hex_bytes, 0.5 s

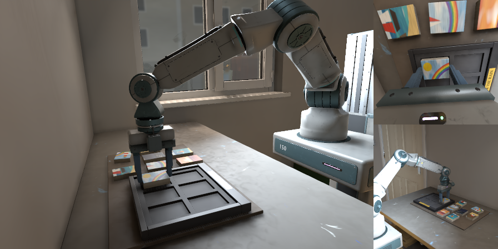R -97 246 544, 0 100 1, 94 0 33, 67. Base. Camera 291, -1 21 98, 100 5 0

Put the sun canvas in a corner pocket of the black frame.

8077F98568008008006B6800800800
